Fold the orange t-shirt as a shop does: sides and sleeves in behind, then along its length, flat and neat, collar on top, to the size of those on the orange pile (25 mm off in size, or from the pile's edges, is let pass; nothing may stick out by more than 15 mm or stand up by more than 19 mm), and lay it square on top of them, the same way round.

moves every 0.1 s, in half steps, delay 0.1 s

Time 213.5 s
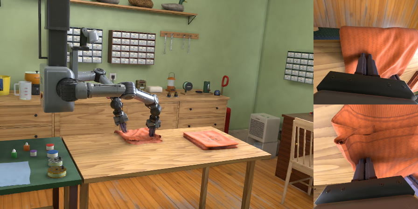C511 R504670794491595531409505458008e464577717 L455670807531594511590467530008e396573855

R502502495
hold
hold
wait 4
R499494497 L500494496
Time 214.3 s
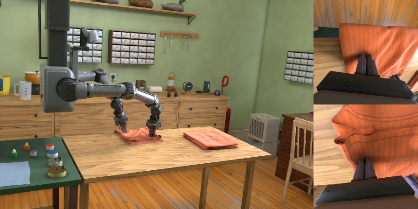C511 R505670794490595531409505458008e464577717 L456670806531594511590467530008e397573854

R499486497 L500486496
R501478498 L503478499
R499472502 L504472502
R501468503 L504468502
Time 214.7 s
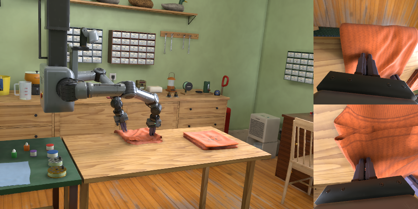C511 R505667793491595531409505458008e465575716 L456667806531594510590467530008e396572855

R500468500500500500508 L507470503501500498508
R494468489 L520470513504502491500
R487464479500500500516 L537470521507504484516
R487462475 L544470524512504479500e495482502
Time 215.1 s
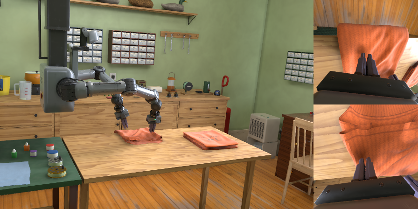C511 R504660793491595531409505458008e465570713 L458660807534593512589464529008e395568855

R488462473500500500514 L546470525512504479524e495482502
R487462475 L546470525512506479500e494488504
R487462475500500500508 L545468527512506479507e490492508
R485464474 L543468526510504478500e490492508
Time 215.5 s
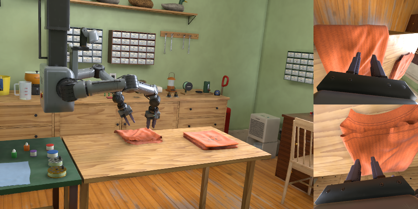C511 R501651787491595531409505458032e467564704 L468653813549585518583448522032e394565856

R487462475499500502508 L543468526510504478508e490492508
R487462475 L543468526512506479500e490494508
R488464477500498500506 L543470526512506479507e490496508
R489476480502498496500 L542478523510504478500e492502507
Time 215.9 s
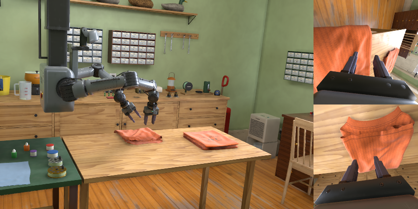C511 R498643781491595531409505458047e468558696 L478646819563575522574434514047e392564858

R491488481503500493507 L539486520509504480507e492508507
R490490482504500491500 L537492521509504480500e492508507
R490490484505500489507 L538490522509504480506
R491490485507500490500 L538490522508506482500
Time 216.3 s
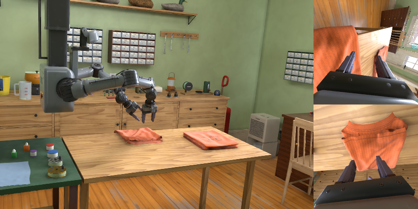C511 R496639777496594533410510458060e468555687 L487642824574562525563422506061e390565859

R491492485506500492507 L537490521508506482507
R491492485504500491500 L537492521509504480500
R491490485504500491506e494488469 L537492521511504481507e507498494
R492490483504500491500 L537490521511504481500
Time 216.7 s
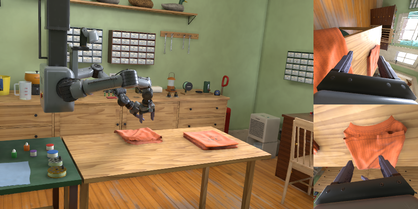C511 R494637773503593537411519459074e468555679 L495640829583549526551414498074e390566860

R492492483504500491507 L538488522509504480507e506508496
R491490485505500489500 L537490521508506482500e501520503
R491490485505500489507 L537490521508506482506e504524500
R491492485504500491500 L536490523509504480500e509524495
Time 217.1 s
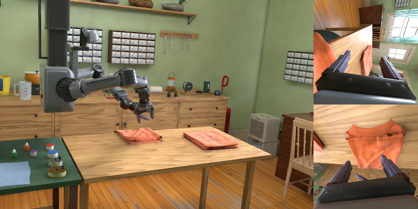C511 R492634770510591540413527460087e467553672 L504638833590535526538408490088e391568859

R491492485504500491500 L533490519508504482500e510524493
R495494491 L519492511505502489500e503518499
R499498497
L500500500
